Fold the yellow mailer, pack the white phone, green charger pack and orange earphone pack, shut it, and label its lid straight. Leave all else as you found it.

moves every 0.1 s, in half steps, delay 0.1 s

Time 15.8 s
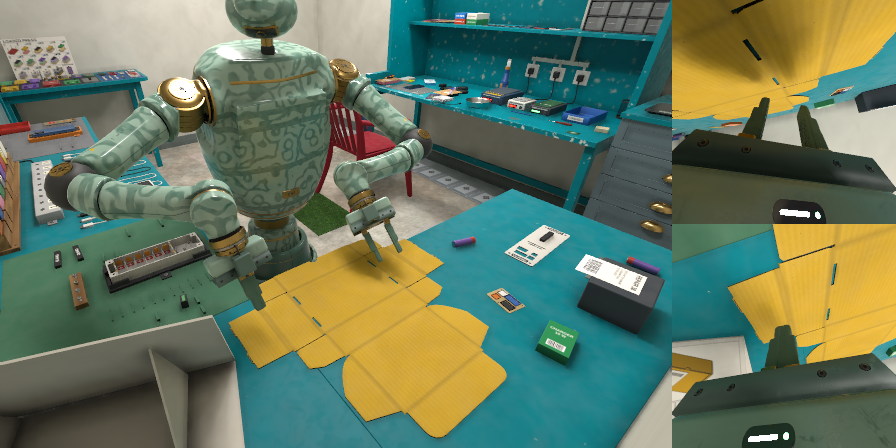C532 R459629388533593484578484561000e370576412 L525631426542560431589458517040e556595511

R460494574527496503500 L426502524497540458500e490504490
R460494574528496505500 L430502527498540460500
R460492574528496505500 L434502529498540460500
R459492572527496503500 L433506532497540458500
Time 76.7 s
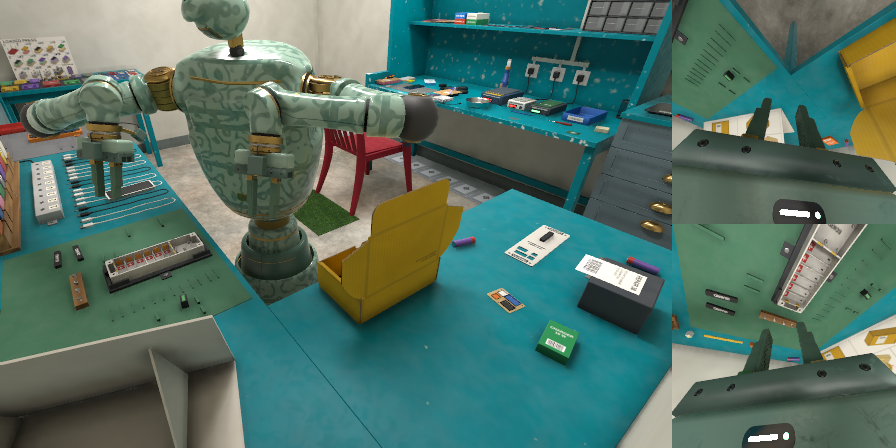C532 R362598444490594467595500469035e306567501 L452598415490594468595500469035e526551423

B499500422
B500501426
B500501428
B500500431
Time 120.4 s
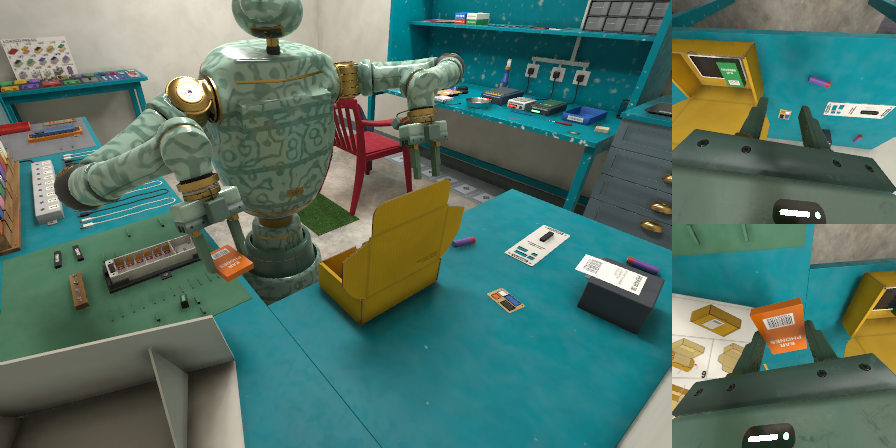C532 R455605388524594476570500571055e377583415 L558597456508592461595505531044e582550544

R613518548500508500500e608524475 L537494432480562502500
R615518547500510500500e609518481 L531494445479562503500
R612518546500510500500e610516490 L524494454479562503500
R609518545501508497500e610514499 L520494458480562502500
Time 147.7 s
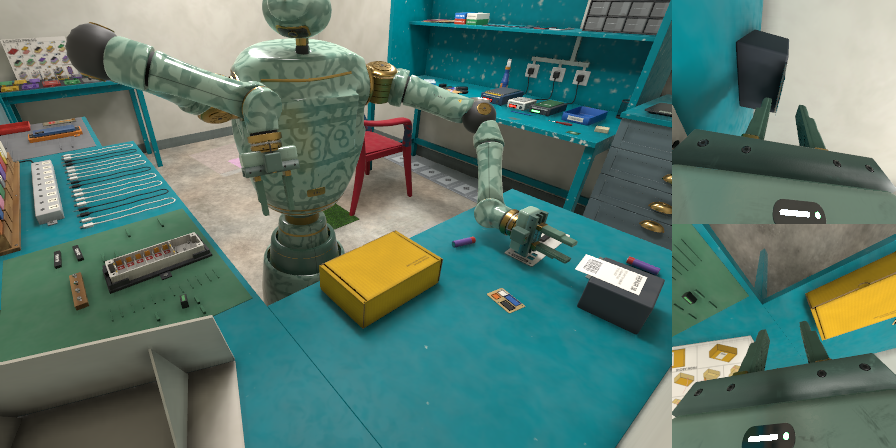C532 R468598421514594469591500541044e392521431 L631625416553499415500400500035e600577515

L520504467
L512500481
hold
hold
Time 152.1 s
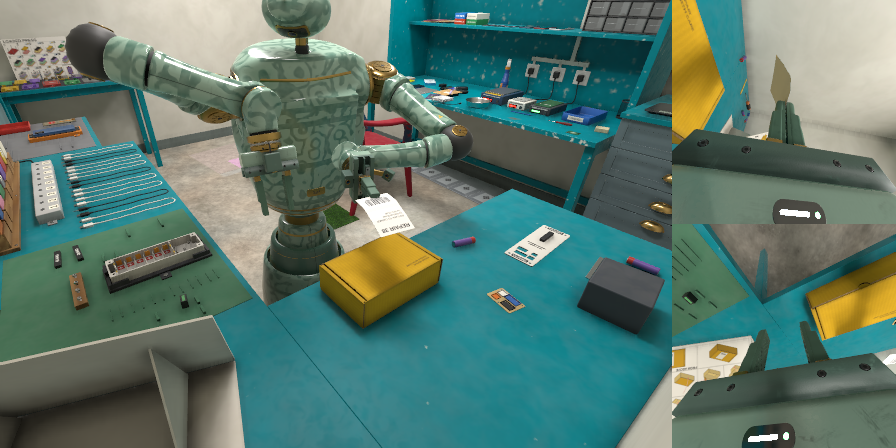C532 R468598421514594469591500541044e392521431 L519591421522500402500400500000e578584488

R514500492497484499460 L497508499
R537500476493458500460 L495522499498496501500
R553502464489440502471 L492532498498492501500
R559504461488434503500 L489532497500490500500
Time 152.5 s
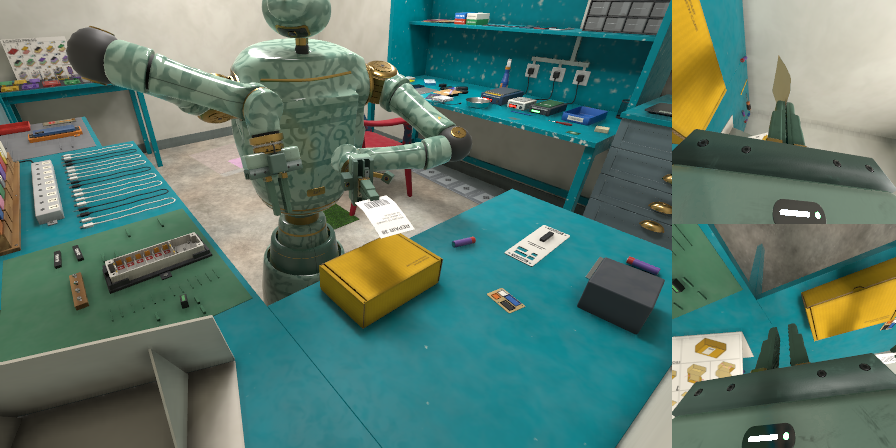C532 R473598418520593470580502559000e393525428 L518594421523500403500400500000e575588488

R560502463487434501500 L490532499500492500500
R559502466487434498500 L490532499500492500500
R559502466488432500500 L490534499500490500500
R559502466488432500500 L490534499500490500500e471524498
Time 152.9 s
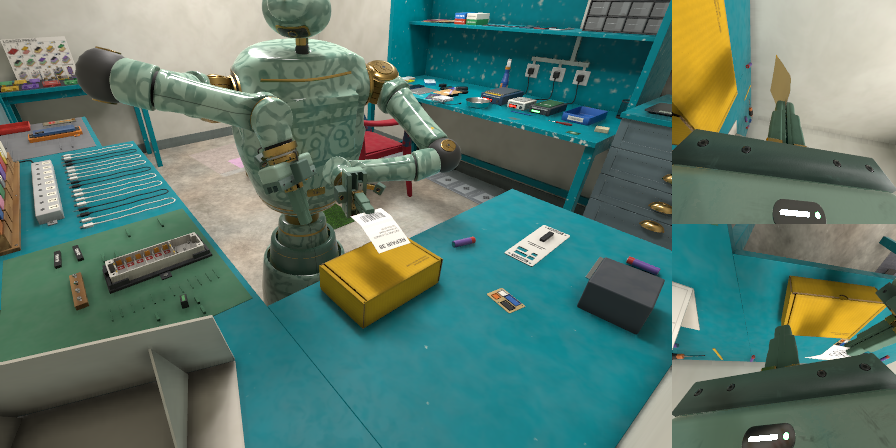C532 R486599410533591476541509591000e398533424 L515602420530500405500400500000e568596488

R559502466487434498500 L490532499500492500500e473520497
R559502466486432499500 L490532499500492500500
R557502467487432501500 L490532499500492500500
R557502467488434500500 L490532499500492500500
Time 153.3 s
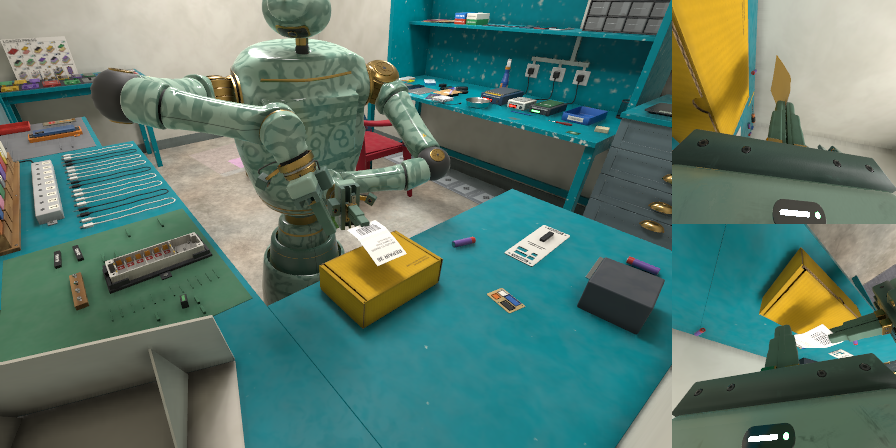C532 R499600402542590487492518598000e406540419 L513609420537500407500400500000e562601488

R557504467488434500500 L490534499500492500500
R555504468488434500500 L490532499500492500500
R543502478490448499500e554524494 L493524500500494500500
R520500491
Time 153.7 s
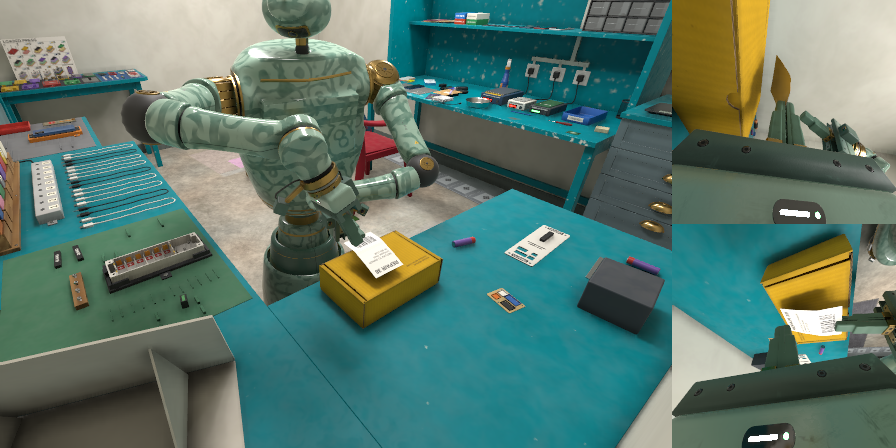C532 R511601395544590503446524581000e419548417 L511617419542500409500400500000e556606489

R504498500497496499500
R498498501499500498500
L500500500
hold
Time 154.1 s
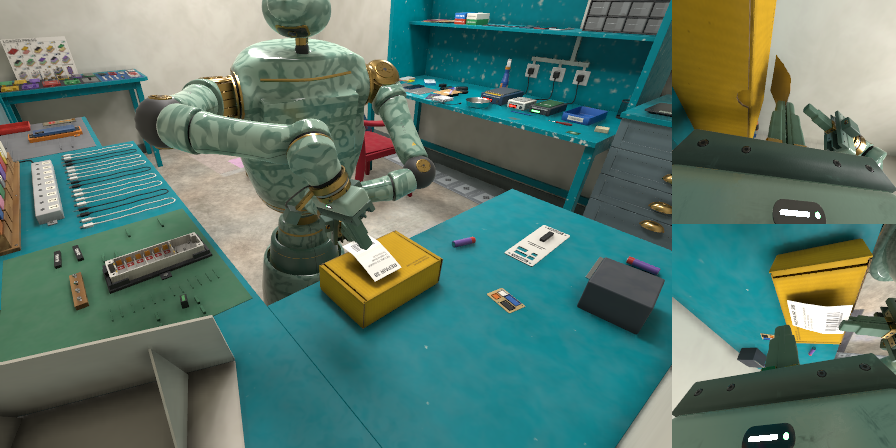C532 R513601394545589504442526577000e419548417 L511617420543499410500400500000e556606489

R514510508 L504502502
R538532522 L513510506500498500500
R554550529 L517516506
R557554531498500501500 L511520503
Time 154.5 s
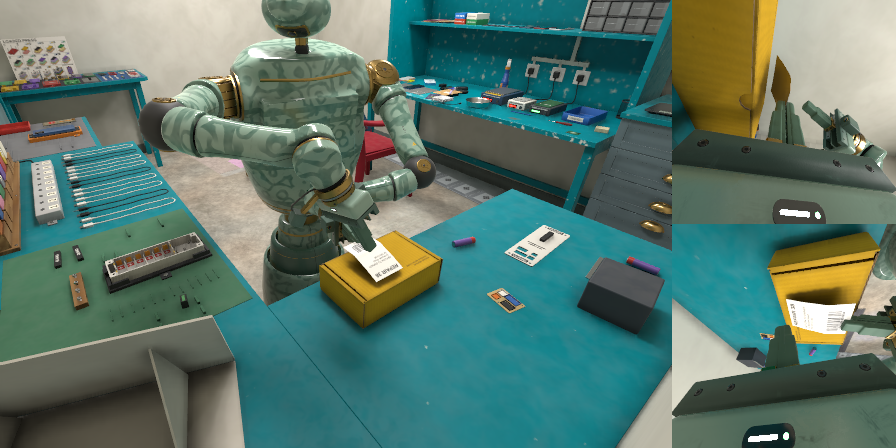C532 R518606397545589504442526577000e426551417 L513619420543500410500400500000e557607491

R547550526 L501520502
R529550518500500500500 L498520501e496500498
R516548512 L498516501
R509544508e513518502
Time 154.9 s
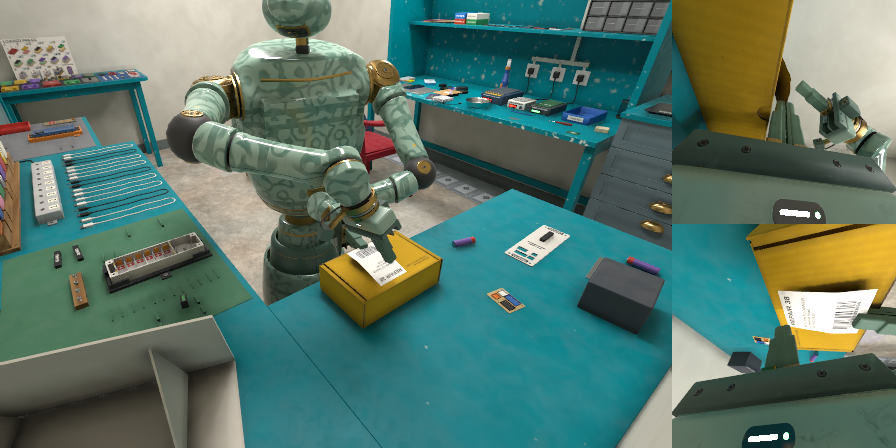C532 R527618402544590504441526577000e433558418 L513623420543499410500400501000e557607491

R505536504 L500504500
R503528501
R500518500
hold
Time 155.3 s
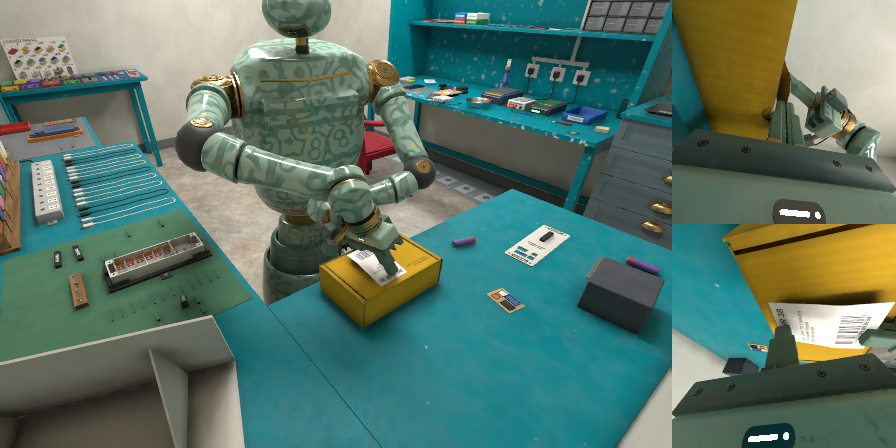C532 R528625403545589504441526577000e434560418 L513623420543499410500400501000e557607491

hold
hold
L498498501502500499510
L498494504502500499509
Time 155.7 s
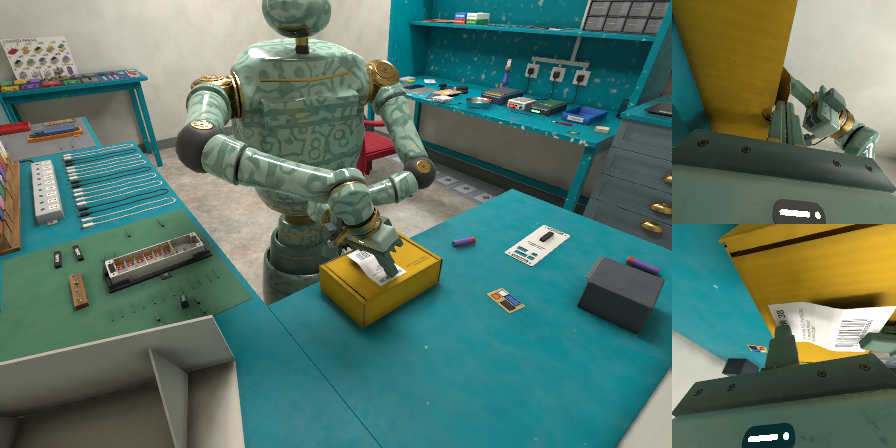C532 R528625403545589504441526577000e434560418 L513623420543500410499400500001e557607491

L492494514
R498500501 L489498525
R492488507 L486496540
R485476518 L495492547
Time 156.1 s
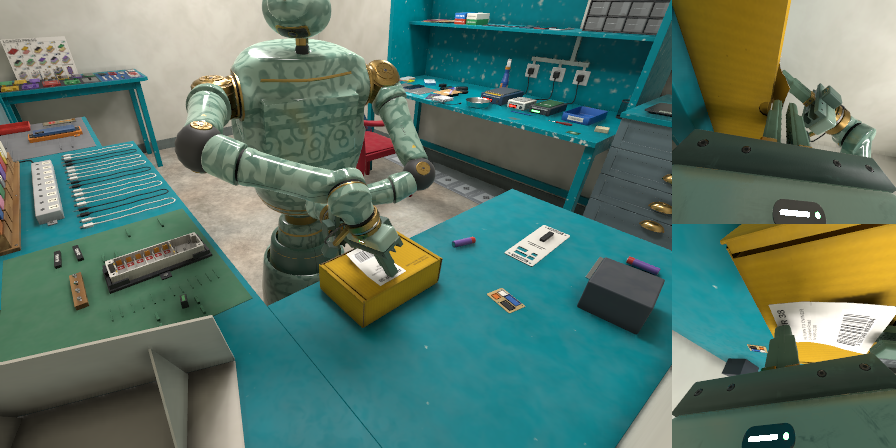C532 R528624404544589504441526577000e433560418 L512622425543500410499400500008e557610493

R477482532 L517482553498500501500
R473500537 L542474561e552502534
R483514526 L565464564
R493522511 L577456562
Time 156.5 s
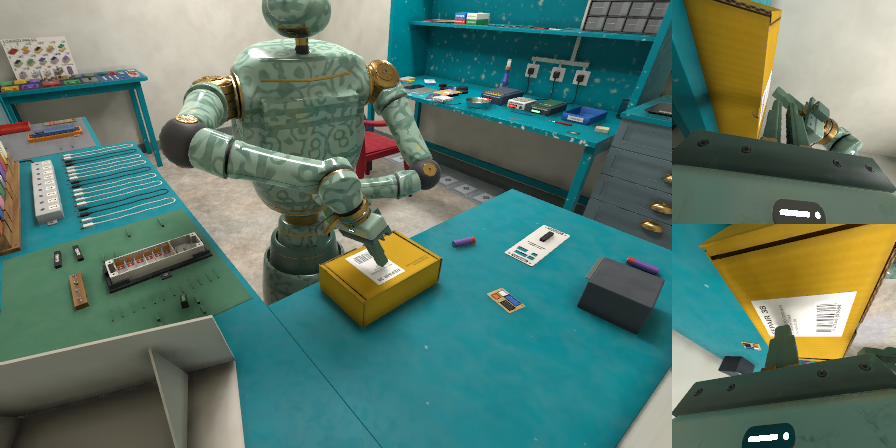C532 R523624410545589504442526577000e428558417 L520617438543500410500400500008e567611501

R498516504 L583450560
R498502504 L578452554e578464547
R495488507 L548470535
R491476512 L516488512
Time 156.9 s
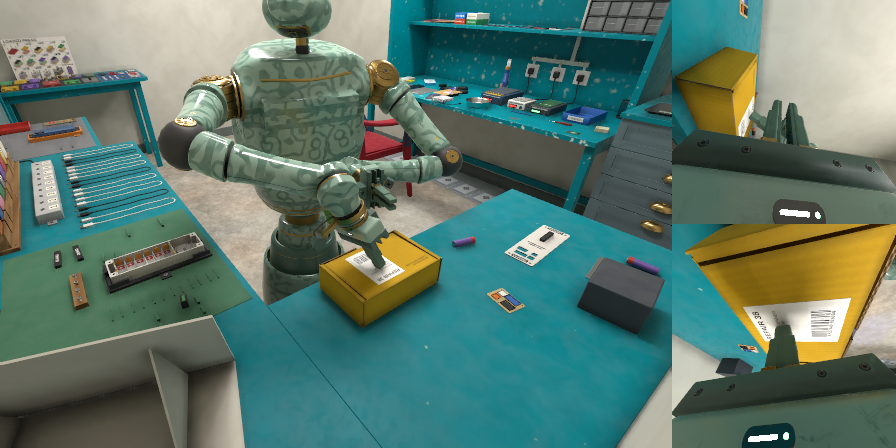C532 R522625411545589504441526577000e427558417 L535608449543500410500400500008e582605511

R482478524
R474490536 L500498500
R477502532
R484512523e488494500
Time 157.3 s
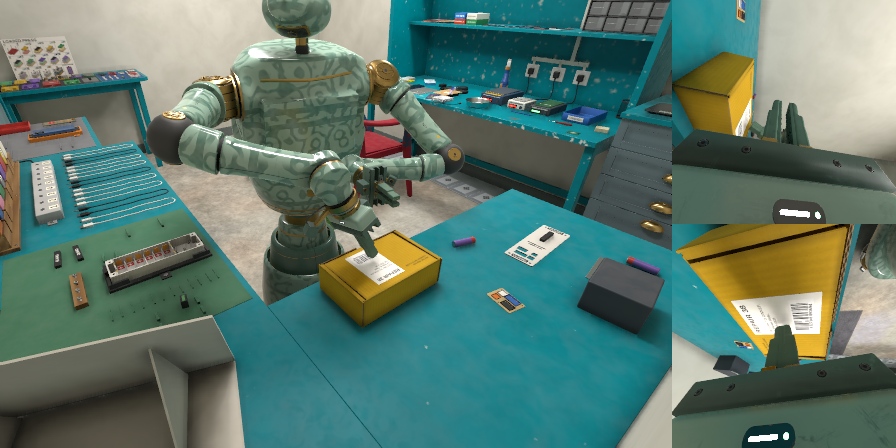C532 R518622417545589504442526577000e422555417 L535608449543500410500400500008e582605511

R489520513
R497518506
R498512504
R498500501
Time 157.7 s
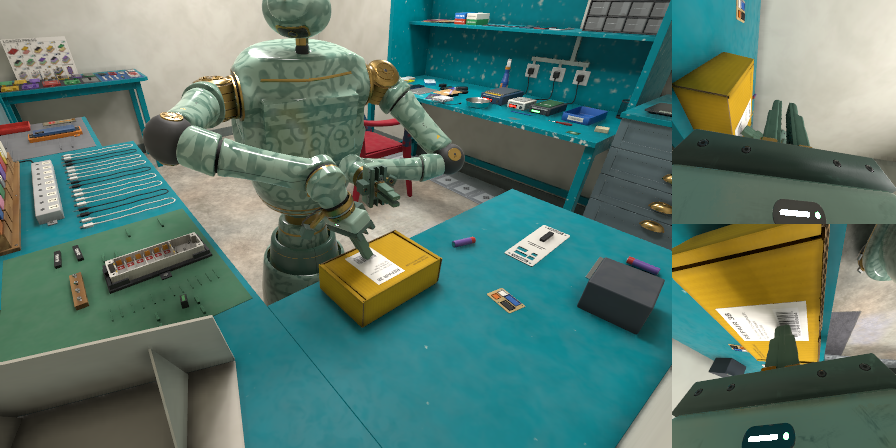C532 R516626419545589504442526577000e421556417 L535608449543500410500400500008e582605511

R498476501
R500456500
R501466502
hold
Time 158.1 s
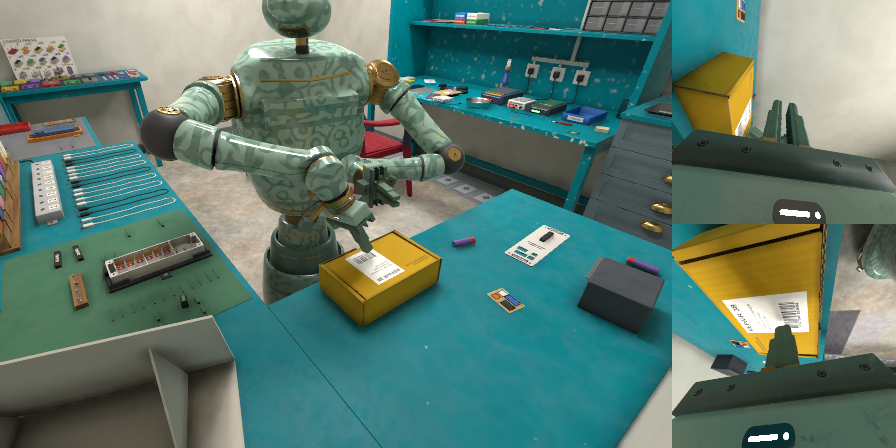C532 R516620419545589504442526577000e421553417 L535608449543500410500400500008e582605511

hold
hold
hold
R484466496500500500540 L499500503500500500540
R466436490500500500540 L500500500500500500540
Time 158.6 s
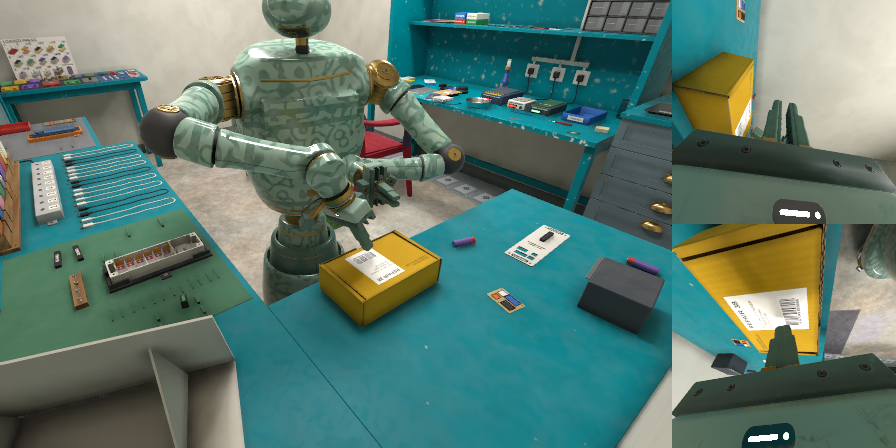C532 R515617419544589504441526577016e419551417 L535608449543500410500400500013e582605511

R446432478500500500540 L498498501500500500540
R430444471 L498498501500500500511
R422450464
R417452465e421480520
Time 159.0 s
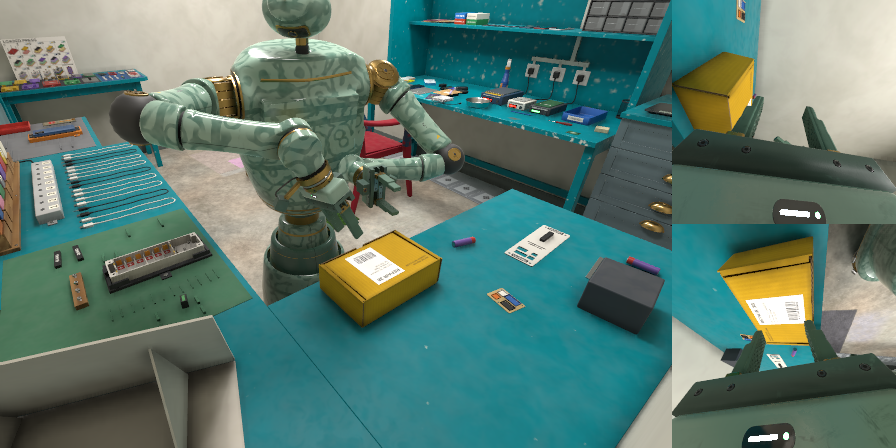C532 R501604412545589504442526577056e404546419 L535608449543500410500400500055e582605511

R417452465
R423454466
R451472480
R484490493
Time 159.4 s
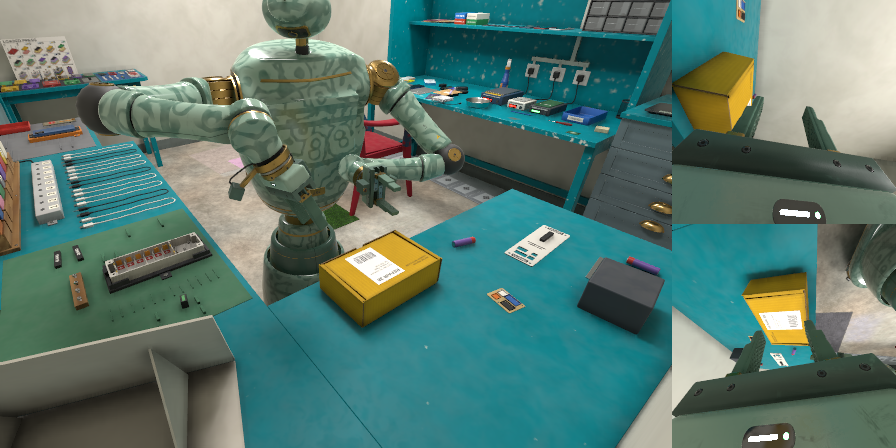C532 R486595405545589504442526577056e391543423 L535608449543500410500400500055e582605511

hold
hold
hold
hold
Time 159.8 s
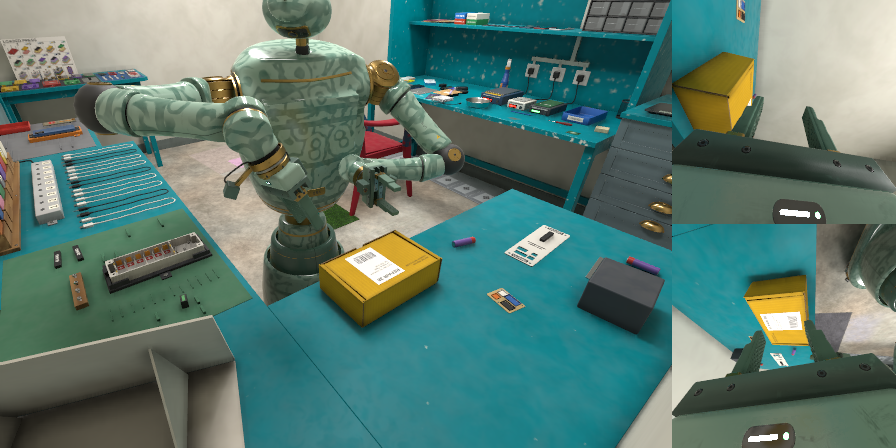C532 R486595405544590504442526577056e391543423 L535608449543500410500400500055e582605511

hold
hold
hold
hold
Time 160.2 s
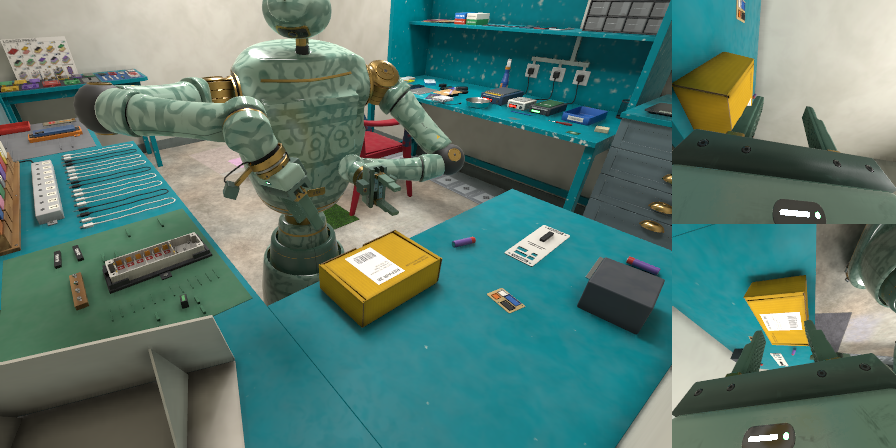C532 R486595405544590504442525577056e391543423 L535608449543500410500400500055e582605511

hold
hold
hold
hold
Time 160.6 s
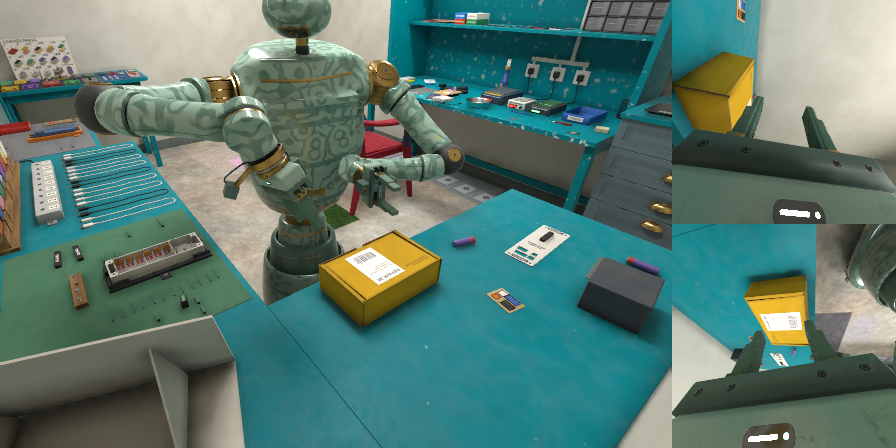C532 R486595405544590504442525577056e391543423 L535608449543500410500400500055e582605511

done
